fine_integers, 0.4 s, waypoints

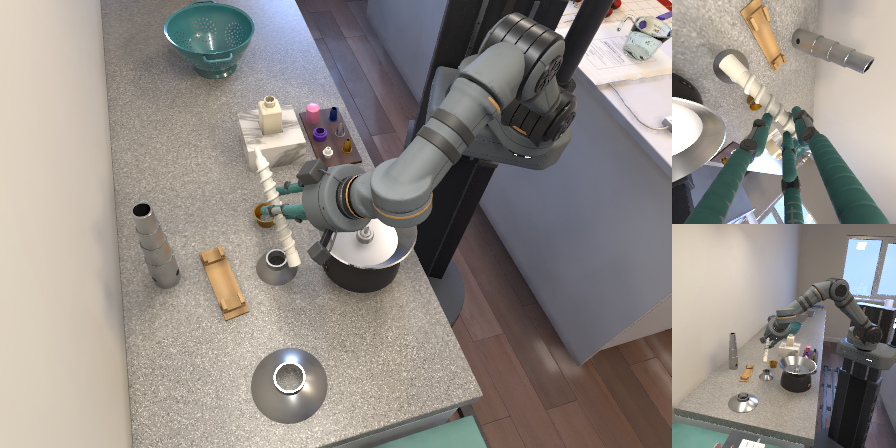R 450 -339 220, -31 -65 -69, 78 -59 21, 36. Base. Camera 978 -176 912, -60 -7 -80, -21 97 8
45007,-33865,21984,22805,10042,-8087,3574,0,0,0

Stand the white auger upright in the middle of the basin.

41620,-26802,25891,19330,9375,-13019,2541,-15,-7,2
